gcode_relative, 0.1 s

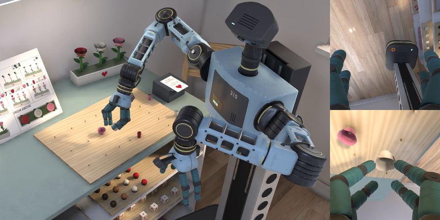R 414 -303 908, 44 25 -86, -49 87 0, 27, tips 19 -21 131, 19 22 131, -19 18 131, -19 -19 130. L 447 234 1110, 0 0 -100, 0 -100 0, 112, tips 19 66 131, 19 -66 131, -19 -66 131, -19 66 131. Base. Camera 960 917 2012, -43 -67 -61, -87 49 8

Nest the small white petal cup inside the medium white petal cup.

T1 G91 G1 X0.2 Y-20.8 Z9.3 A0.0 B0.0 C-3.7 S12.2
